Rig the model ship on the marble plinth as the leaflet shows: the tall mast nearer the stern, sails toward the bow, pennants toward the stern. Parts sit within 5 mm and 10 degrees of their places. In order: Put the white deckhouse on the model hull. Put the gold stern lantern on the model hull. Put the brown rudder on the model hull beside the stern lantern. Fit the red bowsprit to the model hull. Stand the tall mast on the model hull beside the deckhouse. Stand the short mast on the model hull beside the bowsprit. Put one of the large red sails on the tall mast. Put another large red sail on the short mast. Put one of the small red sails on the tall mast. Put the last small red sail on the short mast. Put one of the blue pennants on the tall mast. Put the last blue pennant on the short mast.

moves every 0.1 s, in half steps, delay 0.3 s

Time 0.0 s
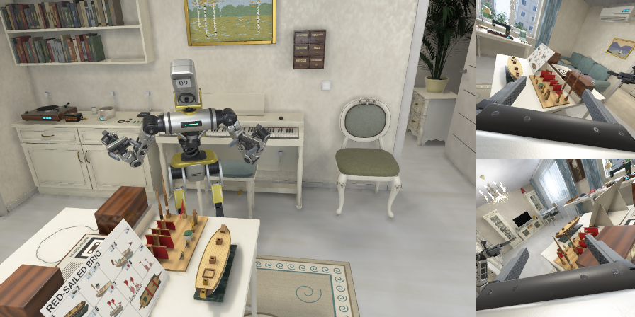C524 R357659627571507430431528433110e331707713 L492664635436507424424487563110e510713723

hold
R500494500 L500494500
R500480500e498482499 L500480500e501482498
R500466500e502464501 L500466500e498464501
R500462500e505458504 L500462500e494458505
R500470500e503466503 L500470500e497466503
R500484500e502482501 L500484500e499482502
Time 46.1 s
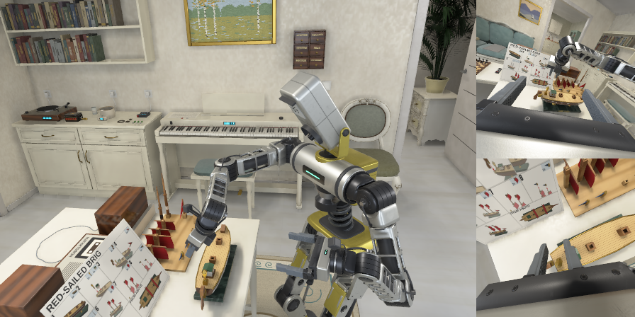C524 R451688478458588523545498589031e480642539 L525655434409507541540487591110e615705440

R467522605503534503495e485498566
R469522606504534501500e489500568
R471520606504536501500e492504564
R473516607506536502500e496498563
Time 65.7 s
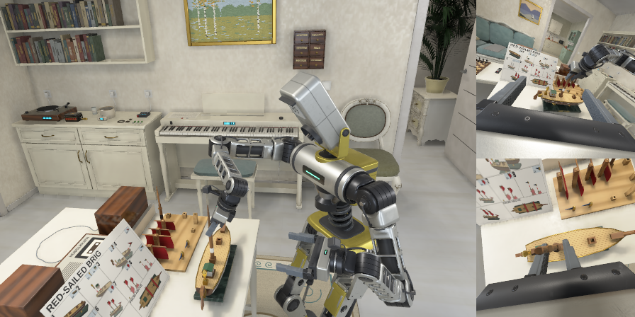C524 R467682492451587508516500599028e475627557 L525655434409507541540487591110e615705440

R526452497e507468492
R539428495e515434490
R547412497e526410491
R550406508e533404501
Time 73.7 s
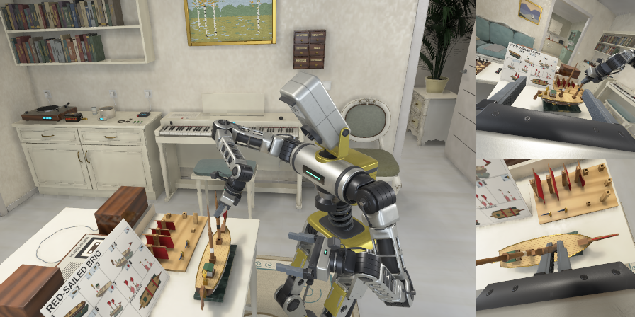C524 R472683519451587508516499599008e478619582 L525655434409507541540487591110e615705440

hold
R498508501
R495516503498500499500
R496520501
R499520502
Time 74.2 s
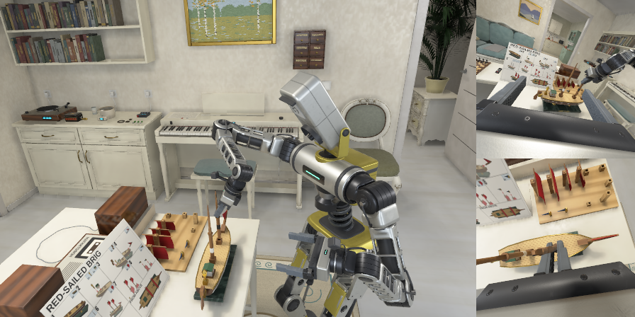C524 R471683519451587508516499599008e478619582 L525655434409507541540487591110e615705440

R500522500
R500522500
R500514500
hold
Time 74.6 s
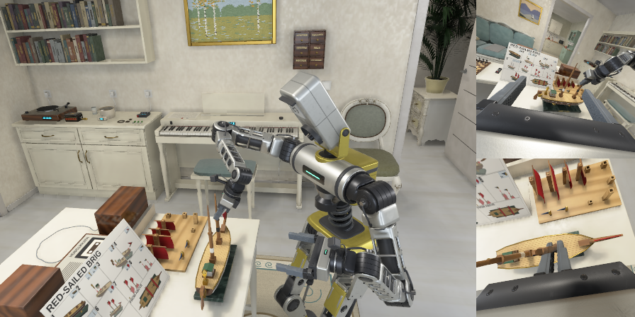C524 R471686519451587508516500599008e477621582 L525655434409507541540487591110e615705440

hold
hold
R500504500500500500520
hold
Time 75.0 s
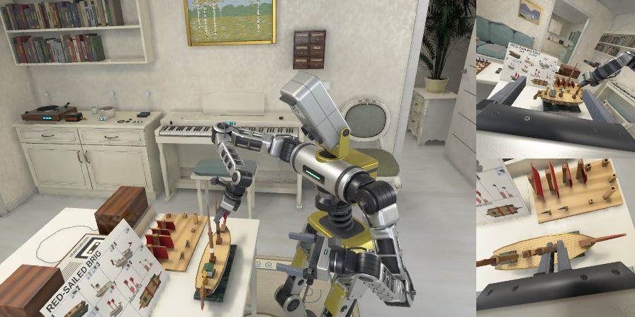C524 R471689519450586508516500599008e477622582 L525655434409507541540487591110e615705440

hold
hold
R500500500
hold
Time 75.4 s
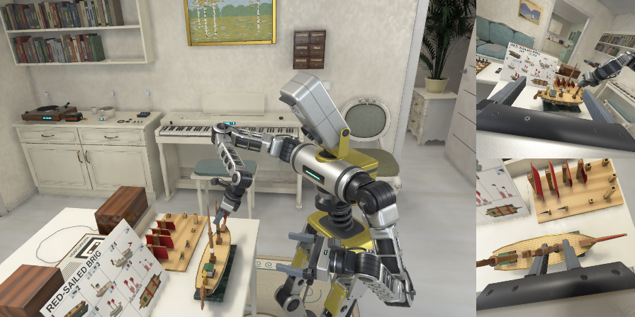C524 R471689519450586508516500599028e477623581 L525655434409507541540487591110e615705440

hold
R511478497
R524454497e506470493
R535430494e510454493
R537414494
R524404497500502500500
R502406501
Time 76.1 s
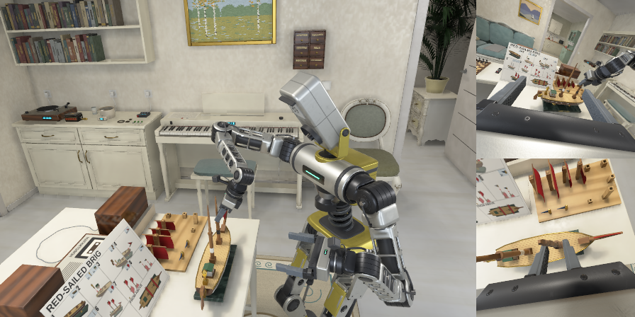C524 R473685519450586508516500599028e477620581 L525655434409507541540487591110e615705440

R469422506500500500500
R440442507499500502510
R414468508
R400492506
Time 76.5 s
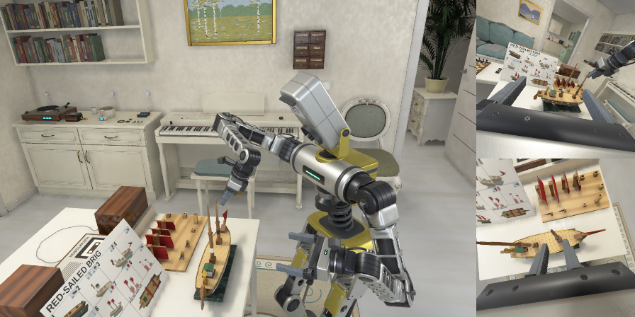C524 R478665518450586508516501599028e481610582 L525655433409507541540487591110e615705440

R398522501e495520511
R401544498499500502500e491524502
R407560496
R414568496
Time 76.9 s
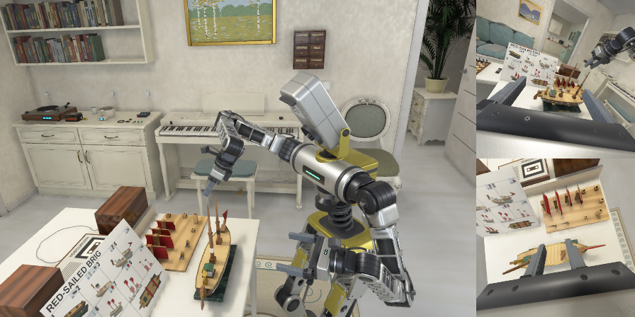C524 R461657519450586507516501599038e482611587 L525655434409507541540487591110e615705440

R418574495
R421576494499498504500
R423580494
R425582493
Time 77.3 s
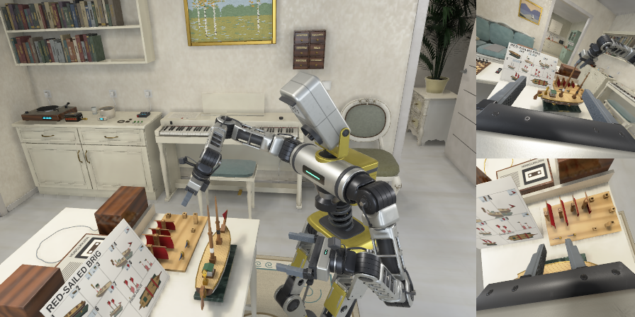C524 R441668519450586508517501599038e479617586 L525655434409507541539487591110e615705440

R427584493498500501500e487538465
R427584493497500503500
R431580494
R439576495
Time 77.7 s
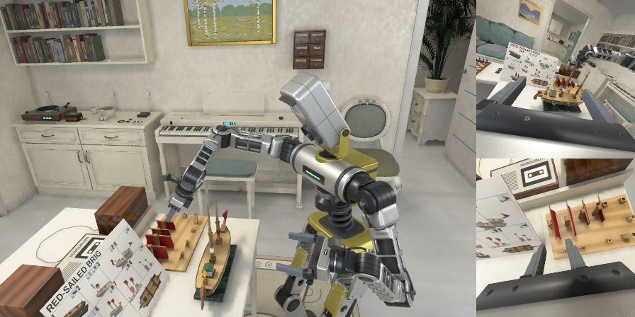C524 R423685518449586507516501599038e476626581 L525655434409507541539487591110e615705440

R456562495
R471544498
R486522498
R497508497499500502500
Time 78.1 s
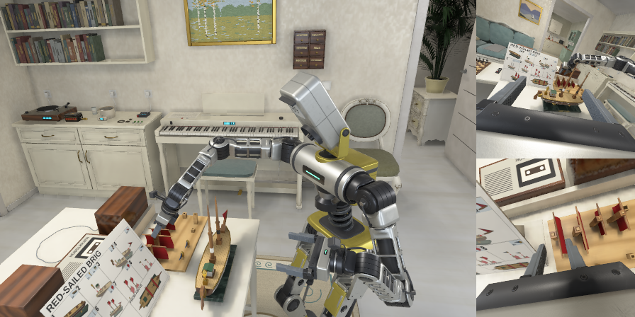C524 R408702517448585507516502599038e474635572 L525655434409507541539487591110e615705440

hold
hold
R500500500
hold
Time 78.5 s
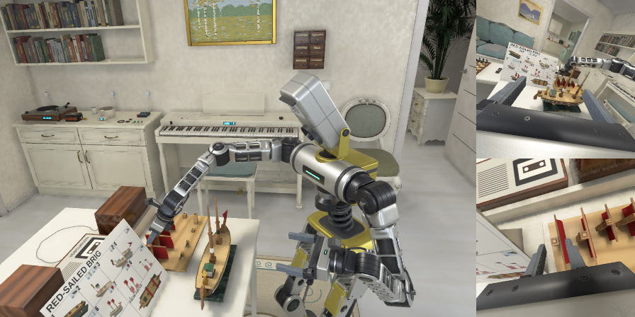C524 R404708516447585506516503599038e474639569 L525655434409507541540487591110e615705440

hold
R491514502502500501500
R485530502504500499500
R482536503
R480532503502498501500
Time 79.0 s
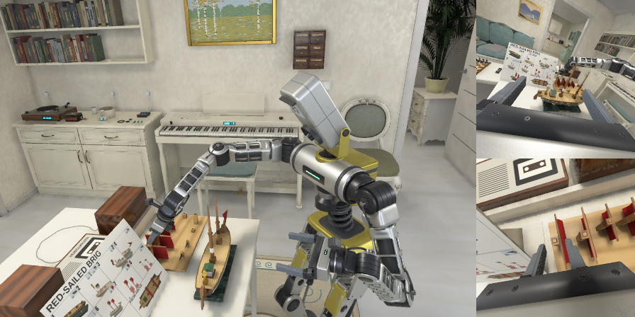C524 R404709516447585507516502599038e474640568 L525655434409507541540487591110e615705440

R482526503
R487522500
R493512502
hold
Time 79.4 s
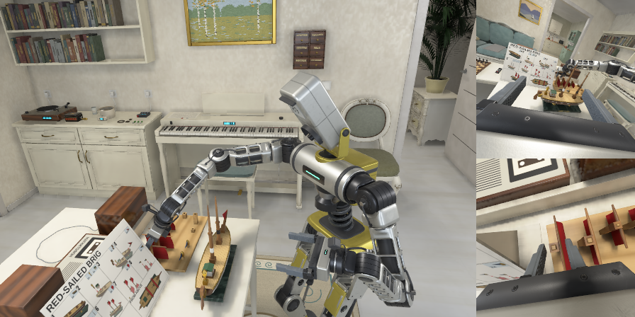C524 R400716517448585508516500599038e474644564 L525655434409507541539487591110e615705440

hold
hold
R500500500500500500462
hold
hold
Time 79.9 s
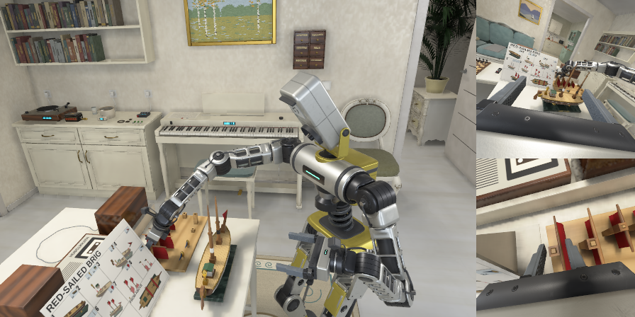C524 R399718517447585508515500599038e475646562 L525655434409507541540487591110e615705440

hold
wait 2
R500482500
R500462500
R506444500
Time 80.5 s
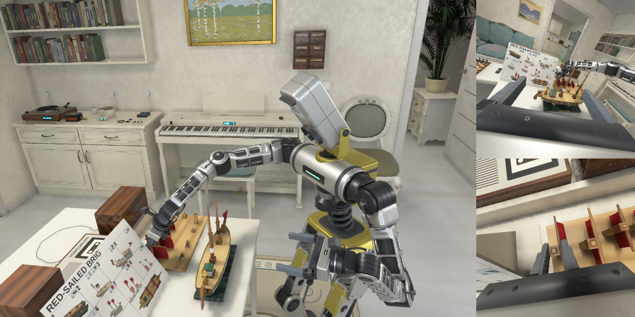C524 R399718517447585508515501599023e475646562 L525655433409507541540487591110e615705440

R514436502502500499500
R531424501505500497500
R548412499505502497500e501440532
R559410492e504436528
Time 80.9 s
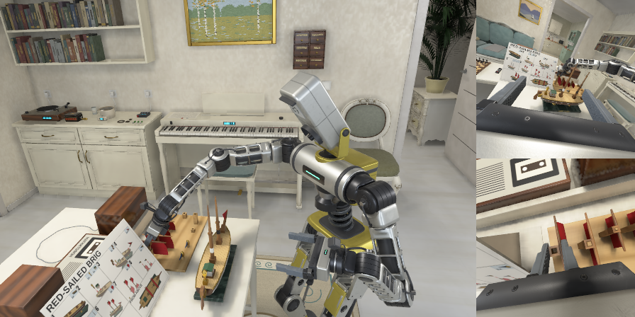C524 R400709517447585508515500599023e474640566 L525655434409507541540487591110e615705440

R565414484502500499500e506448523
R569418476e507454512
R570418473502500499500
R573422471
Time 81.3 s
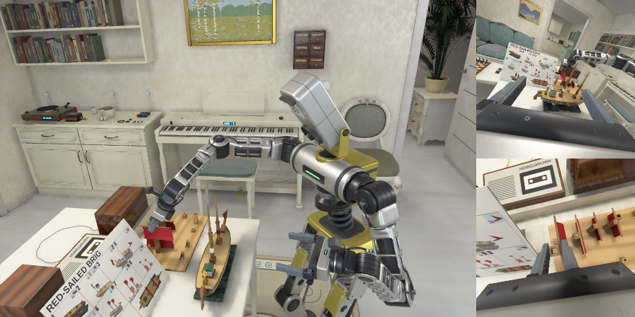C524 R410690516448585510516498599023e475628572 L525656434409507541540487591110e615705440

R576424468
R577426466
R577428464
R580430463
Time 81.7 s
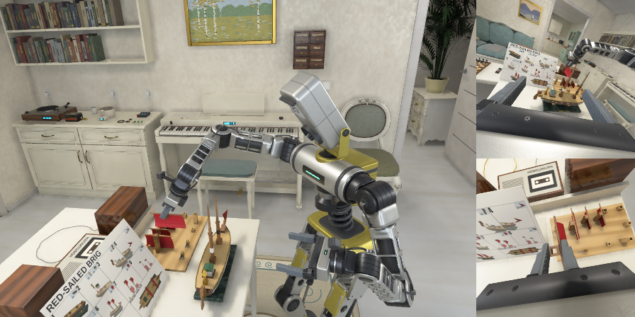C524 R426672510448585511515496599023e477618573 L525655434409507541540487591110e615705440

R582434463
R582446461
R580458461e516464461
R565478469
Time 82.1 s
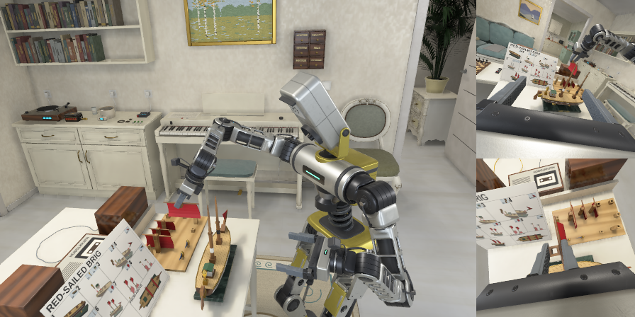C524 R441658504448585511516496599023e479612570 L525655434409507541540487591110e615705440

R546496478
R522504488
hold
R500500500
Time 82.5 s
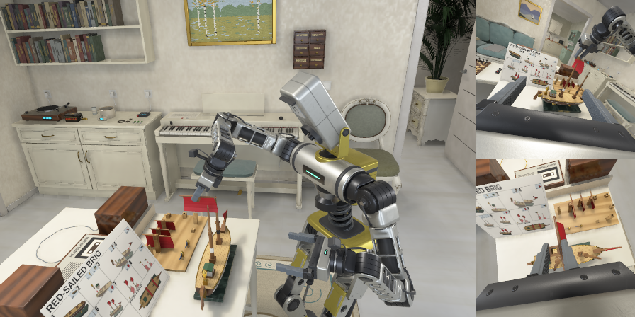C524 R459649496448585512516496599023e482605561 L525655433409507541540487591110e615705440

hold
R500500500502500501500
hold
R500500500
hold
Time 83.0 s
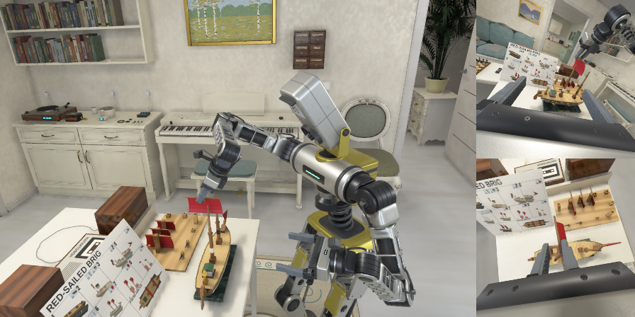C524 R461650495448585512516496599023e482605561 L525655434409507541540487591110e615705440

R502500499
R514502494498500499500
R524504488498500501500
R522510490498500501500
R514514494
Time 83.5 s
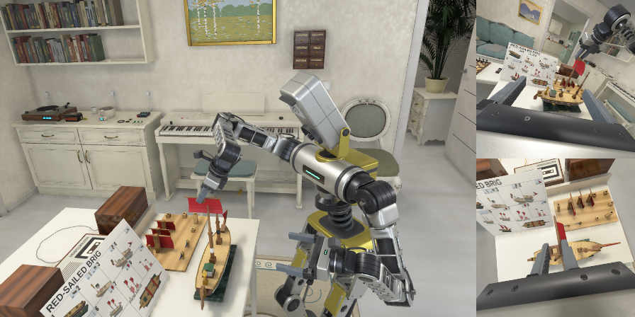C524 R461650495448585512516495599023e482604560 L525655434409507541540487591110e615705440

R507520498
R502524499
R500536500
R500550500
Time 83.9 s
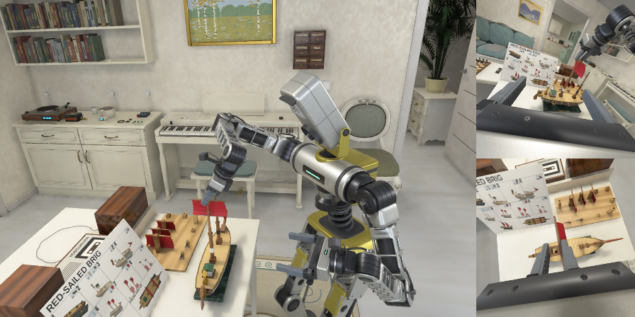C524 R465652493448584511516497599023e482605559 L525655433409507541540487591110e615705440

R500556500
R500558500
R500558500
R500556500
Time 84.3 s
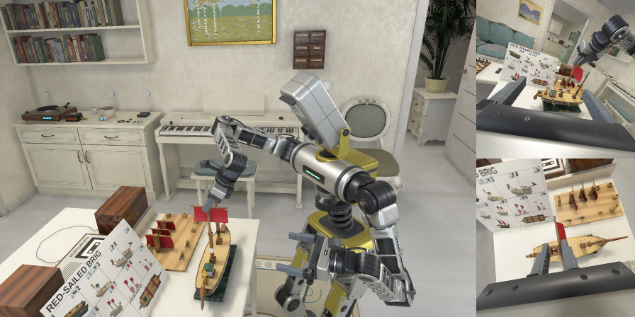C524 R466659493448585511516497599023e481608558 L525655434409507541540487591110e615705440

R499556502
R500552500e495518494
R500540500
R500526500
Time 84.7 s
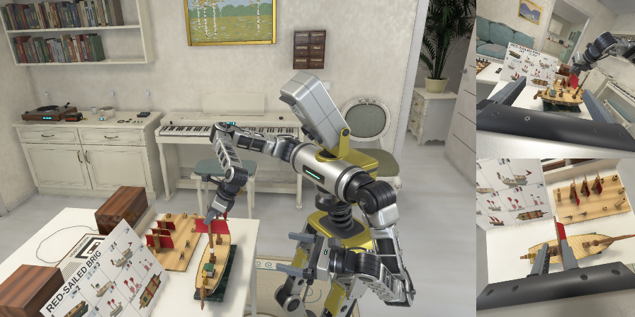C524 R465672493448585511516497599023e479614557 L525655434409507541540487591110e615705440

R502512501
hold
R500500500
hold
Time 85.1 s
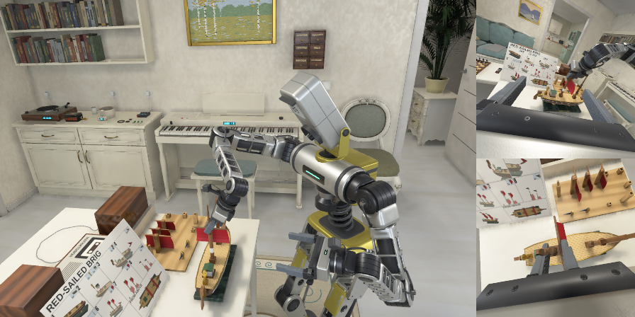C524 R465681493448585511516497599023e478618556 L525655433409507541540487591110e615705440

hold
R500500500500500500517
hold
hold
hold
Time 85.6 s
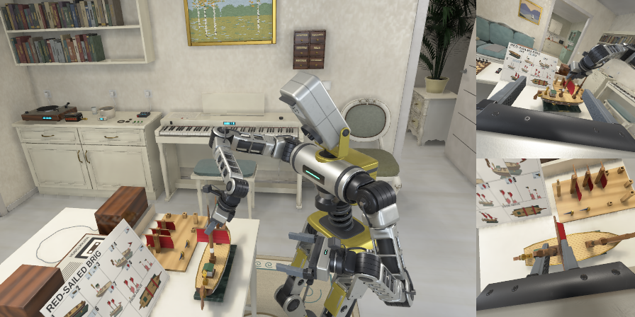C524 R466681493448585511516497599023e478618556 L525655434409507541540487591110e615705440

hold
hold
R504482499
R511464497
R520460497
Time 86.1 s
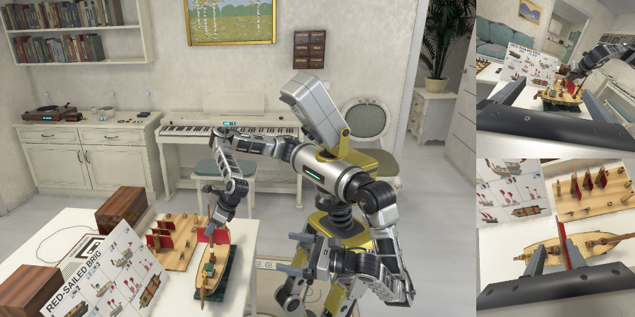C524 R466681493448585511516497599040e478618556 L525655434409507541540487591110e615705440

R526464497
R540454497498500501500
R556444500
R549440512496500499500
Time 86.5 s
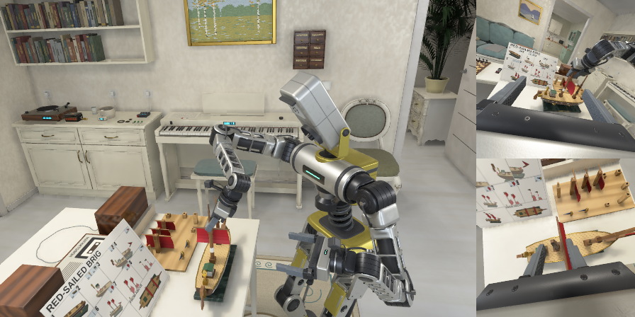C524 R468676493448585511516497599040e478615556 L525655434409507541540487591110e615705440

R530444527e514458529
R501448552498502499500e512460560
R475452572
R452468580498500499500
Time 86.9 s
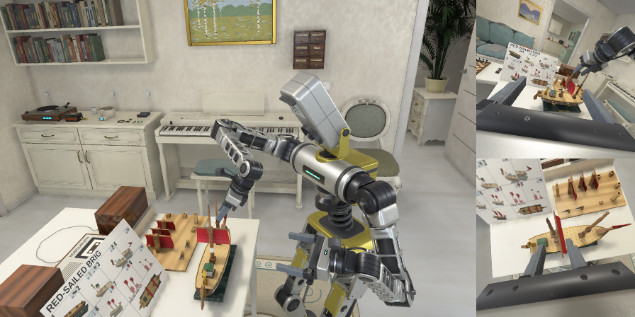C524 R478664493447585509515499599040e481609556 L525655433409507541540487591110e615705440

R436488577
R424512567
R419532556500500500500
R416546544
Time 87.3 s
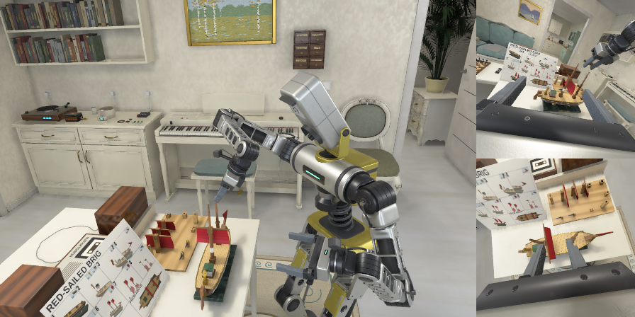C524 R474654507447585507516501599040e482604573 L525655434409507541540487591110e615705440

R416554538
R418560530499500502500e498534529
R419564526e498532522
R420568523498500501500e495534511
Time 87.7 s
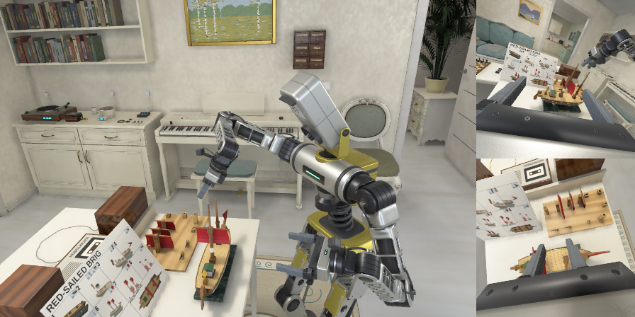C524 R456660520448585507516501599040e481613588 L525655434409507541540487591110e615705440

R421570521e493532502
R422572519
R424572517
R427574516
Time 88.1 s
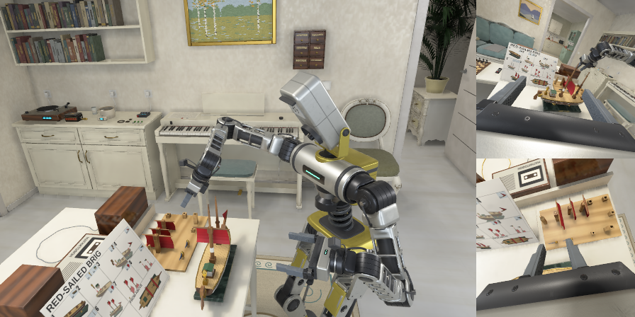C524 R438674526448585507516502599040e481620593 L525655434409507541540487591110e615705440

R429578515
R434578512
R443574508
R460560503
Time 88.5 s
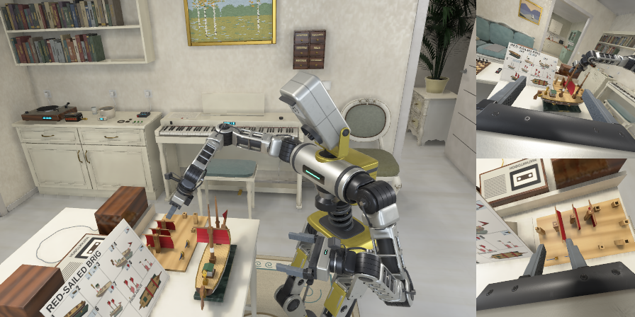C524 R421690531448585506516502599040e479628592 L525655434409507541539487591110e615705440

R475542501
R488520497
R497506497
hold
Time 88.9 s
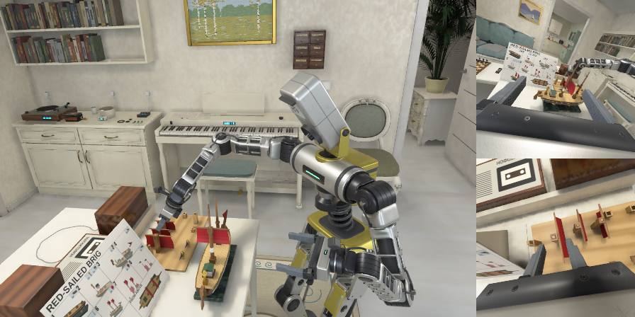C524 R409706533448585507516502599040e476636586 L525655434409507541539487591110e615705440

hold
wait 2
R491514502502500501500
R480526503504500499500
R479532502
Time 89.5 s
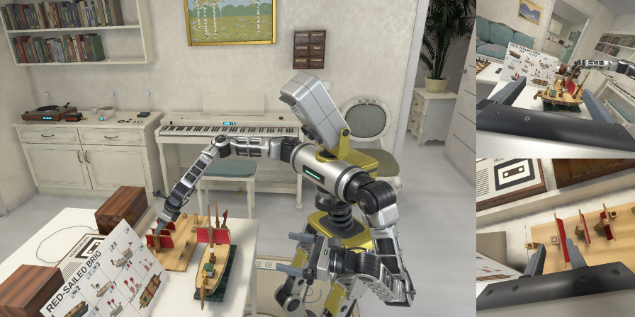C524 R408709533447585506516503599040e476637585 L525655434409507541540487591110e615705440

R480530503
R484528504
R487522502
R492510500
